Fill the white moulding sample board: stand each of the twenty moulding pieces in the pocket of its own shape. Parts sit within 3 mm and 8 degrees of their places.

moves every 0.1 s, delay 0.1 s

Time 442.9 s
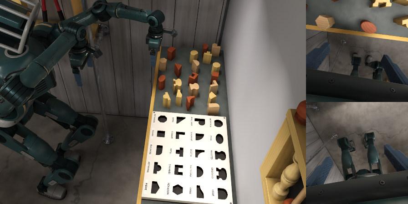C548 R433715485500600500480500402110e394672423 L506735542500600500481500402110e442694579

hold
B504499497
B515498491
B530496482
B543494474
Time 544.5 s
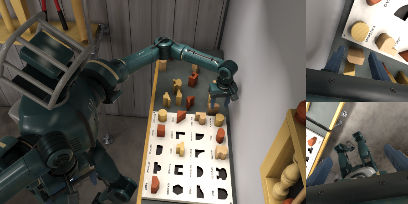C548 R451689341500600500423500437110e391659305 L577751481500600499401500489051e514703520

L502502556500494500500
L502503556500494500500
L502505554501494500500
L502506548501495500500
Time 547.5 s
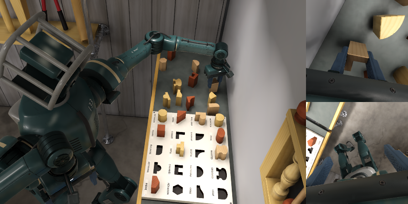C548 R451689341500600500423500437110e391659305 L579762522501600499405500468037e504704529

L497475495500480501500
L496477493500480501500
L494478490500481500500
L492480487500480500500
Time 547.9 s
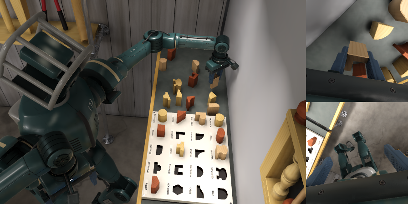C548 R451689341499600500423500437110e391659305 L578751520500600499419500442037e504702530

L490484484500480500500
L489487482500481500500
L487491481500480500500
L486494479500480500500
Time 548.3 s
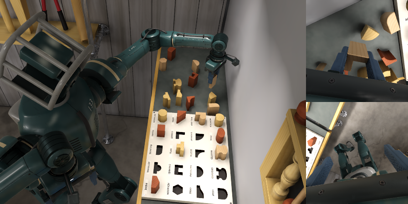C548 R451689341499600500423500437110e391659305 L573744513501600500439500421037e501701532

L486497479499480501500
L487498479499480501500
L487499479500480500500
L486500478500480500500
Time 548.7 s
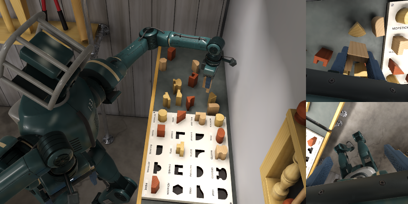C548 R451689341499600500423500437110e391659305 L567743504500600500465500406037e499701533

L486500478500480500500
L487500479499480500500
L487500479499480500500
L486500479500480500500
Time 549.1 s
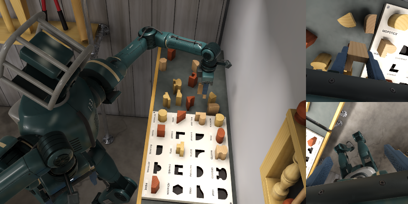C548 R451689341499600500423500437110e391659305 L561743495501600500494500400037e498700534

L486500478500480501500
L487500478500481501500
L487500479500481500500
L486500479500480500500
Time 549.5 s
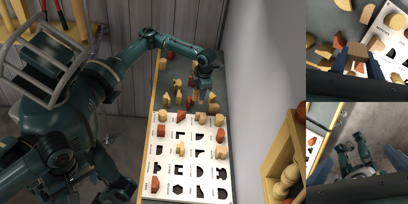C548 R451689341499600500423500437110e391659305 L555743485500600500523500403037e499701533

L486500478499480500500
L486500478499480500500
L486500478500480500500
L486500479500480500500
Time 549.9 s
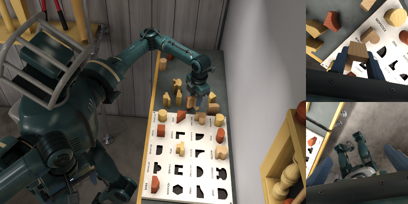C548 R451689341499600500423500437110e391659305 L549743476500600500551500414037e500701532

L487501479500480500500
Re499500500 L487502479500480500500e508498494
L486504479500480500500
L486505479499480500500
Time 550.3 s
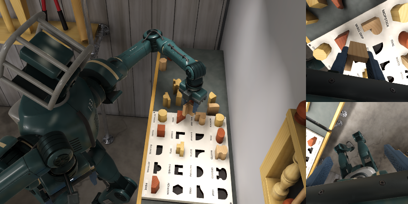C548 R451689341500600500423500437110e391659305 L543744467501600501574500433037e503701530

L486508480499480501500
L488510481500480501500
L489514483500480500500
L490517485500480500500
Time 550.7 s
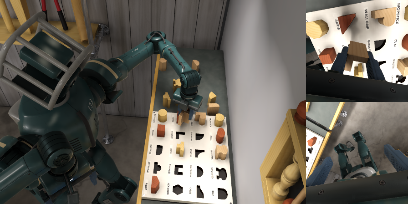C548 R451689341500600500423500437110e391659305 L538748458500600500590500457037e507702527

L493519489500481500500
L495520492500482500500
L498518496499485500500
L499513499499489500500
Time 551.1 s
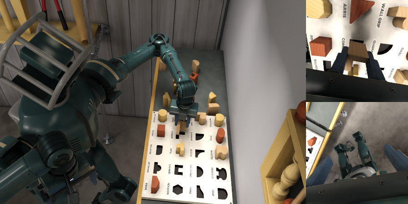C548 R451689341500600500423500437110e391659305 L535756454500600500599500484037e510703525

L500507500500494500500
hold
hold
hold
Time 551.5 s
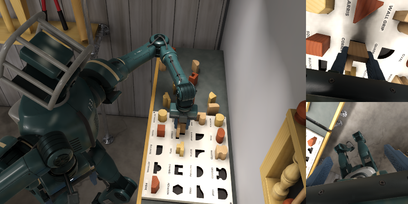C548 R451689341500600500423500437110e391659305 L535759454500600500600500491037e510704525

L500501500
L499503499
L499505499
L499505500
L500506500
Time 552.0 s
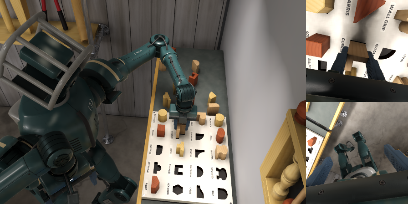C548 R451689341500600500423500437110e391659305 L534760454500600500600500491037e510704524

L500506500
L500506500
L500506500
L500506500
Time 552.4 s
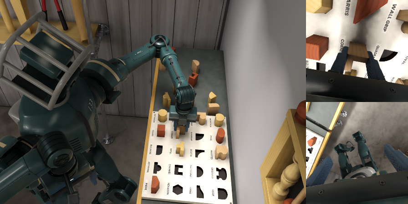C548 R451689341500600500423500437110e391659305 L534763454500600500600500491037e510705524

L500506500
L500505500500500500511
L500504500
hold
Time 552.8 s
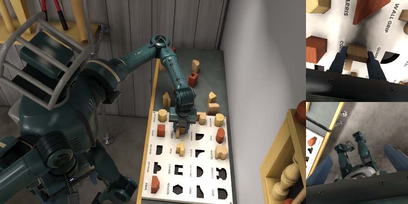C548 R451689341500600500423500437110e391659305 L534765454500600500600500491045e510705524

hold
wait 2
L500482500
L500466504500499500500
L499466521500495500500
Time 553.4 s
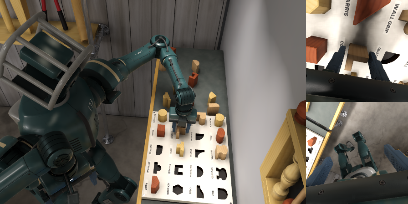C548 R451689341499600500423500437110e391659305 L534763454500600500600500491048e510705524

L498477540500490500500
L498487552500488500500
L498494556500488500510
L498498556500488500500e453494524
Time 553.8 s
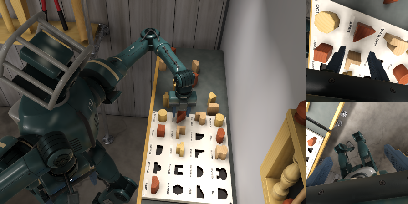C548 R451689342500600500423500437110e391659305 L534752468500600500600500504048e498701534

L498500556501488500500e455497519
L498500557501488500500e456498515
L498500557500487500500
L498500557500487500500
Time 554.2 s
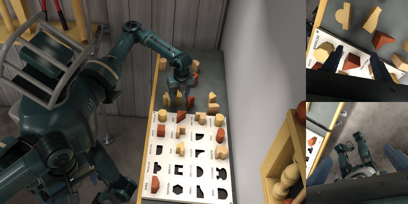C548 R451689341500600500423500437110e391659305 L533752493500600500598500521058e477699543

L497500557501488500500
L497500557501488500500e472498503
L498500556500488500500e476500502
L498500556500488500500e481500501
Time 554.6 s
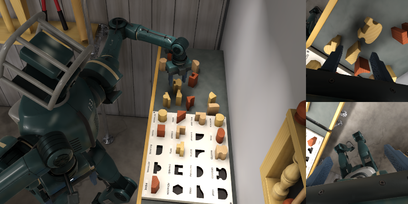C548 R451689341500600500423500437110e391659305 L532752518500600499592500540058e462697546

L498500557501488500500e487499500
L498500557501487500500e492499500
L498500556501487500500e495500500
L497501557500488500500e499500500
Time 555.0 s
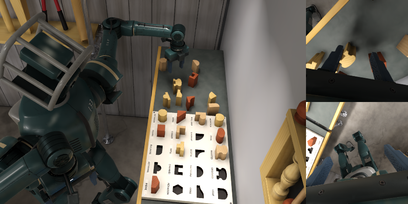C548 R451689341500600500423500437110e391659305 L531752542500600499583500556058e456697546

L497502557500488500500e504502500
L498502556501488500500
L499502556501488500500
L499503554501488500500
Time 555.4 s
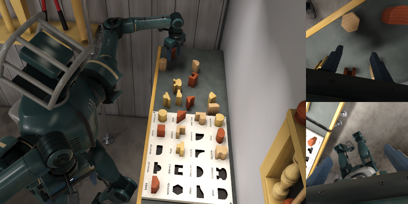C548 R451689341500600500423500437110e391659305 L530752567500600498571501570058e458698546

L498505550501489500500
L499508539501492500500
L500509527501494500500
L501506513
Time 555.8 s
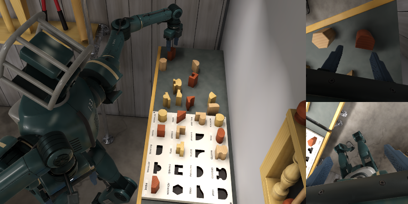C548 R451689341500600500423500437110e391659305 L529755588500600498559501581058e468699545

L501502504501499500500
hold
hold
hold
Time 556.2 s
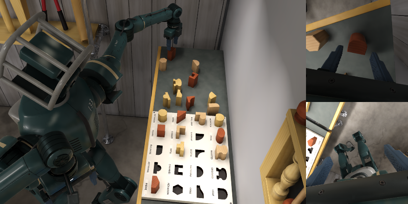C548 R451689341500600500423500437110e391659305 L529756591500600499557501582058e470699545

hold
L501500500
hold
hold
hold
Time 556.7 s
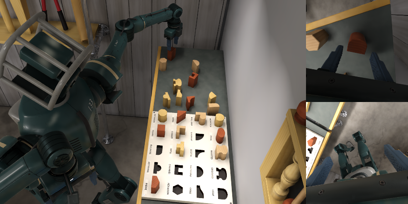C548 R451689341500600500423500437110e391659305 L530756591500600499557500582058e471699545

L500508500
L500517500
L500522500
L500523500
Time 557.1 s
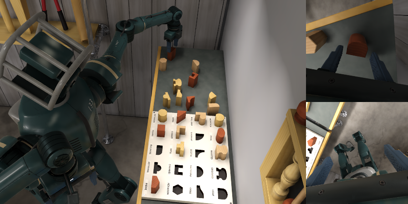C548 R451689341500600500423500437110e391659305 L530761591500600499557500582058e471700545

L500518500
L500511500
L500505500
hold
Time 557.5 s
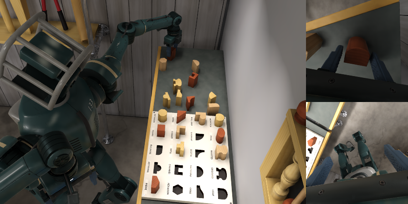C548 R451689341500600500423500437110e391659305 L530768591500600499557500582058e472702545

hold
L500500500500500500472
hold
hold
hold
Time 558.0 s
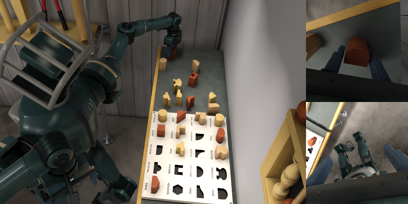C548 R451689341500600500423500437110e391659305 L530768591500600499557500582046e472702545

hold
hold
L500497499
L501486497500504500500
L501473493500510500500
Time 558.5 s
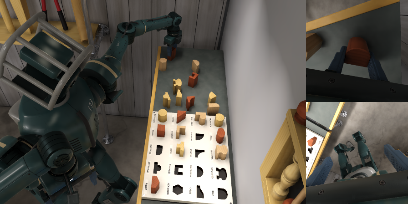C548 R451689341500600500423500437110e391659305 L530767591500600499557500582043e472702545

L503464481500514500500
L506461469500517500500
L509466458500518500500
L510475451499519500500
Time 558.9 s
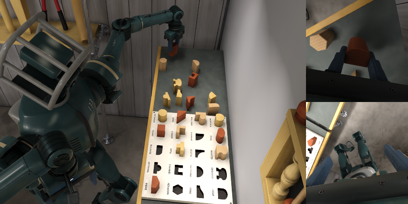C548 R451689341499600500423500437110e391659305 L531753583501600500572500570043e466698545

L511484448499519500500e493501501
L511489446499518500500
L512493445499518500500
L511496444499519500500
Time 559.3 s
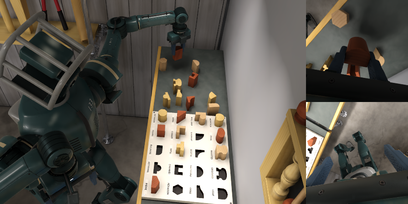C548 R451689341499600500423500437110e391659305 L535745561501600500588499547043e462697546

L511498444500519500500
L511499445500518500500
L512500444499518500500
L511500444499518501500
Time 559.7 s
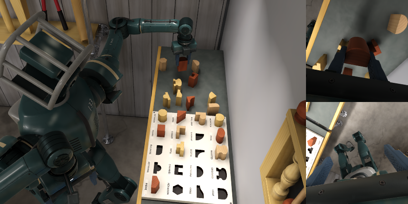C548 R451689341499600500423500437110e391659305 L540743537501600500598499521043e466696545

L511500445499518500500
L511500445500519500500e528505494
L511500445500519500500e532508492
L511500445500518500500
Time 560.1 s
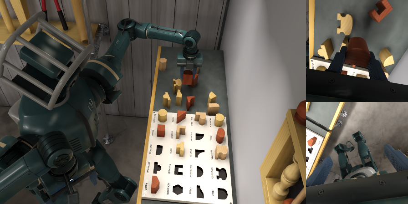C548 R451689341500600500423500437110e391659305 L545743513500600500600500493043e476697543

L511500445499518500500
L511500445499518500500
L511500445500519500500
L511500445500519500500
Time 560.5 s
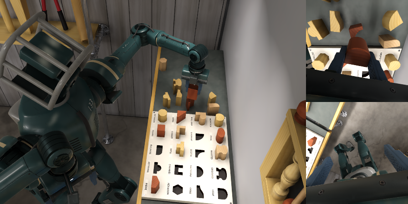C548 R451689341500600500423500437110e391659305 L549743489500600500594499466043e492700537

L511500445500518500500
L511500446499518500500
L511500446499518500500
L511500445500518500500
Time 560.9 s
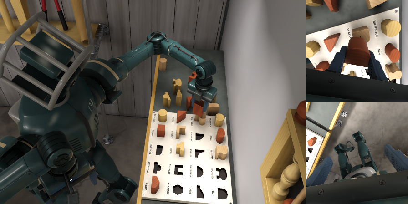C548 R451689341500600500423500437110e391659305 L554743466500600500581500441043e510702525

L511500444500519499500e533501458
L511500445500519499500
L511499446500518500500
L511500445499518500500
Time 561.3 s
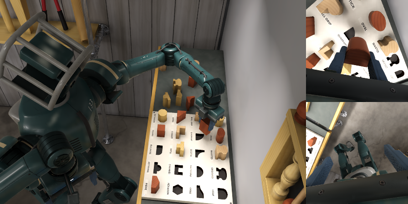C548 R451689341500600500423500437110e391659305 L558743442500600500562500421043e524704507

L511501445499518499500
L511502445500518499500
L511504446500518500500
L511506445500519500500
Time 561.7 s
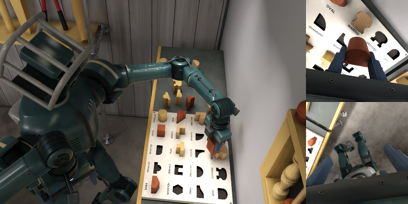C548 R451689341500600500423500437110e391659305 L563743418500600500538500408043e532704484

L511510446500519499500e503497445
L511514448499518499500e498499448
L510520455499517499500e496503450
L508526463500516500500
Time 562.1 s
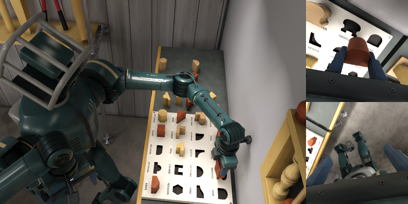C548 R451689341500600500423500437110e391659305 L567747394500600500511500401043e533704460

L505526477500512500500
L503521489499508499500
L502512498499504499500
hold
